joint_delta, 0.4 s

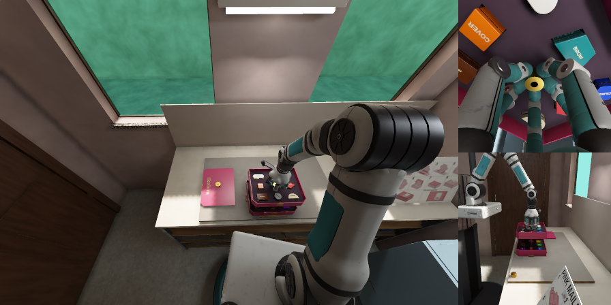R joints -5 22 127 0 32 86, 468 36 180, -1 0 -100, 16 -99 0, 18, tips 0 -18 146, 16 -6 146, 10 13 147, -10 13 147, -16 -5 147. Torso joints 738. Base. Camera 19 202 921, 64 13 -76, 20 -98 0

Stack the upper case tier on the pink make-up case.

R497513499489488512485t500508496i489505494m493489493r506488493l512505493 B500500500
